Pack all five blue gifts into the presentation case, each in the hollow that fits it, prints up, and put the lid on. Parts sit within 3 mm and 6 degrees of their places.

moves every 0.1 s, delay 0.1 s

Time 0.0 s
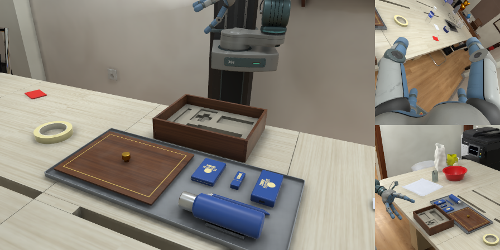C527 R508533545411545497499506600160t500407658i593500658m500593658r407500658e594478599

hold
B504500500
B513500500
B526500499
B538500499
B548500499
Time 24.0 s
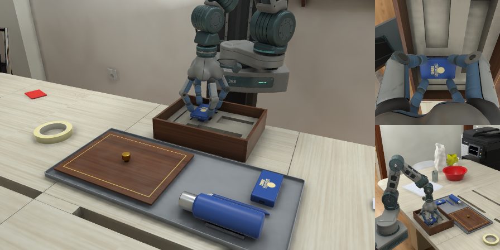C527 R513598470500600500405500468069t500456657i544500657m500544657r455500657e554481500

R500501500
R500503500
R500504500
R500504500
R500504500
R500504500
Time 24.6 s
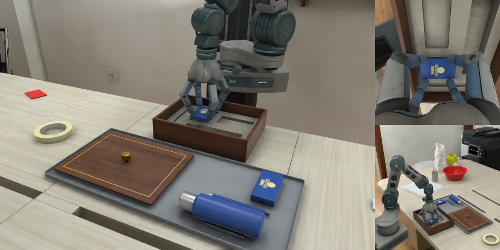C527 R513599470500600500405500468069t500456657i544500657m500544657r455500657e553481500

R500504500
R500505500
hold
hold
R499501500
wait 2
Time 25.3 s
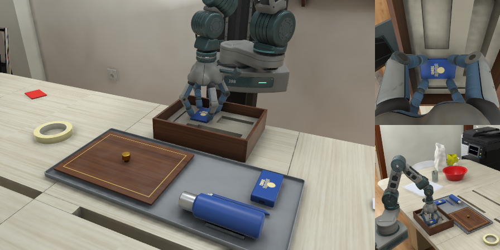C527 R513601470500600500405500468069t500456657i544500657m500544657r455500657e552482499

R500500500
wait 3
Rt500514496i479500494m500479494r522500494
Rt500507498i487500497m500487497r513500497
Rt500498500i500500499m500499500r501500500
Rt500494500i506500500m500506500r495500500
Rt500493501m500507501r494500501
Ri506500501
Rt500498500i503500500m500503500r497500500
Rr499500500
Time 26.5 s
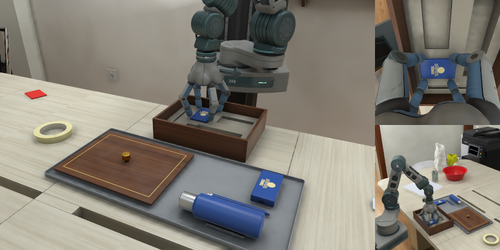C527 R513601470500600500405500468082t500450658i550500657m500550658r450500658e552482499

R500497500t500497500i503500500m500503500r497500500
R500489500m500503500r497500500
R501478499499499500500
R503468494496497501500
R505466488493493502500
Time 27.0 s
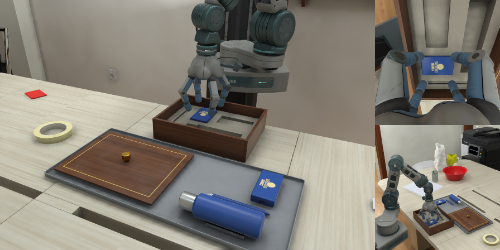C527 R514595470499600498406499467087t500447658i553500657m500553658r447500658e555481501

R508474482490489502500
R510485478488487503500
R510493477488487504500
R510496477487488505500
R510497477487488506500
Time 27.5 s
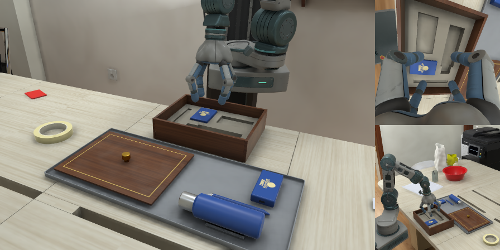C527 R518585457495597476416483449088t500447658i553500657m500553657r447500658e566478509

R510497477487487507500
R510497477488487507500
R510498476488487507500
R511498475489487508500
R512499473491486508500
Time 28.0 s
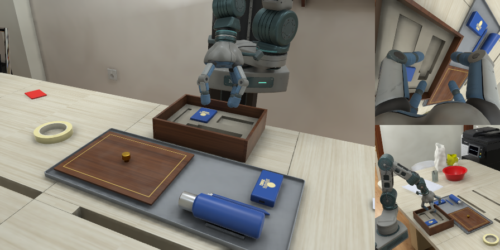C527 R523583445491590456432463437088t500447658i553500657m500553657r447500658e569478511

R513499471492485508500
R513499468494485509500
R513499467496484509500
R514500466498483509500e499510488
R514501465500483508500e500512486
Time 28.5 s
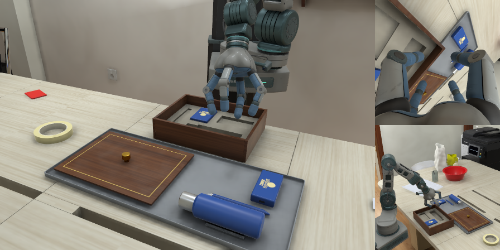C527 R530583426492583445462446425088t500447658i553500657m500553657r447500658e566480505

R515501467502484508500e498509482
R512502467505485508500
R512504468508486507500
R512504471511487506500
R510505473513488505500
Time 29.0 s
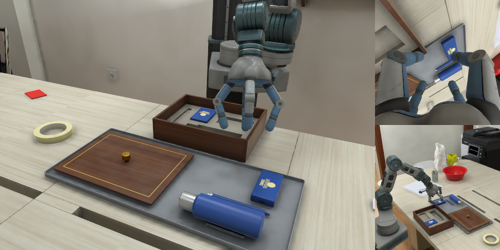C527 R537584411495587451489451414088t500447658i553500657m500553657r447500658e565484496

R509505475514488504500
R509505476514488503500
R509506477514488503500
R508507476514489502500
R509507476514489501500
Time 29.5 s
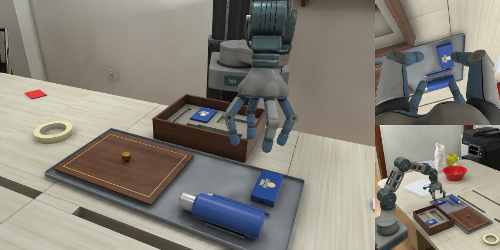C527 R541587399497597475511475404088t500447658i553500657m500553657r447500658e562491479

R509508477514488501500
R508510479513489501500
R507513482510491500500
R505517487507493499500
R502519492504496499500
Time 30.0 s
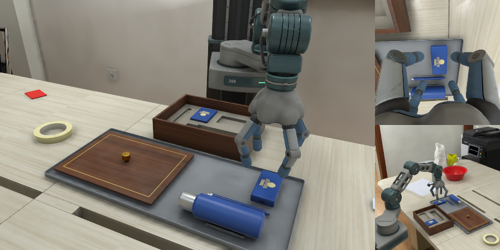C527 R546593388499600497530497405088t500447658i553500657m500553657r447500658e559504459

R501516496502498500500
R500512499
R500507500
R500505500
hold
